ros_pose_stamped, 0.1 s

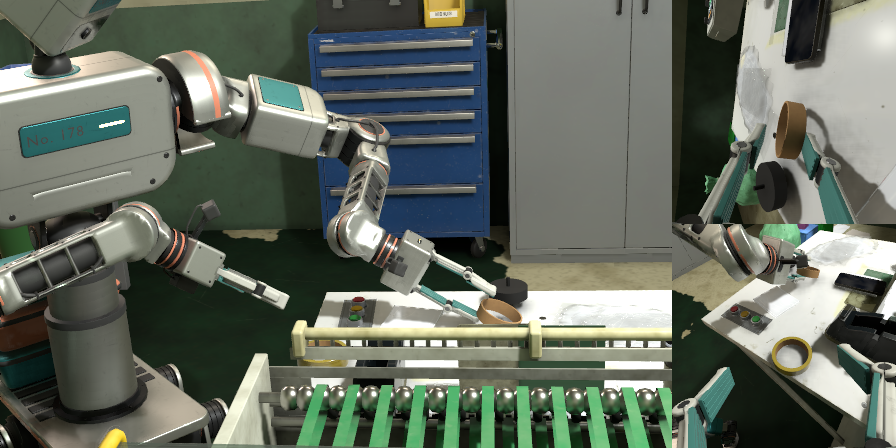R 502 141 158, 10 78 -62, 99 -4 10, 127. L 627 526 57, 64 58 -50, -37 -34 -87, 48. Camera 1857 -650 837, -77 54 -34, 60 80 -7
right_pose: {position: {x: 0.5024, y: 0.1414, z: 0.1577}, orientation: {x: -0.634, y: -0.638, z: -0.346, w: 0.266}}
right_gripper: {position: 0.1269}
left_pose: {position: {x: 0.6265, y: 0.5265, z: 0.0570}, orientation: {x: -0.792, y: 0.351, z: -0.205, w: 0.456}}
left_gripper: {position: 0.0480}

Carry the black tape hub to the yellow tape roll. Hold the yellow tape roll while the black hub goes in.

right_pose: {position: {x: 0.5062, y: 0.1540, z: 0.1211}, orientation: {x: -0.674, y: -0.550, z: -0.390, w: 0.302}}
right_gripper: {position: 0.1229}
left_pose: {position: {x: 0.6266, y: 0.5264, z: 0.0546}, orientation: {x: -0.792, y: 0.351, z: -0.205, w: 0.456}}
left_gripper: {position: 0.0623}
